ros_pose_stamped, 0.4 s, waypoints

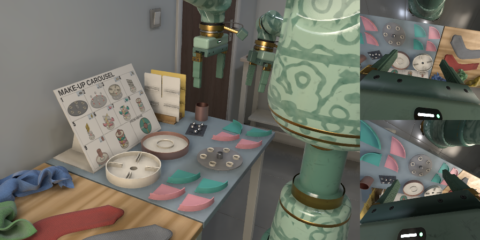R 327 -296 1053, 4 21 -98, -71 70 12, 110. L 348 -14 1139, 0 0 -100, 0 100 0, 110. Base. Camera -160 852 1440, 52 -75 -40, -81 -58 3
right_pose: {position: {x: 0.3272, y: -0.2963, z: 1.0531}, orientation: {x: -0.378, y: 0.919, z: 0.090, w: 0.061}}
right_gripper: {position: 0.1100}
left_pose: {position: {x: 0.3476, y: -0.0140, z: 1.1390}, orientation: {x: 0.000, y: -1.000, z: 0.000, w: 0.001}}
left_gripper: {position: 0.1100}
base: {forward: 0.0000, left: 0.0000, turn_left: 0.000}

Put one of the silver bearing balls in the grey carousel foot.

right_pose: {position: {x: 0.3288, y: -0.3415, z: 1.0595}, orientation: {x: -0.497, y: 0.868, z: 0.001, w: -0.003}}
left_pose: {position: {x: 0.3477, y: -0.0141, z: 1.1394}, orientation: {x: 0.000, y: -1.000, z: 0.000, w: 0.001}}
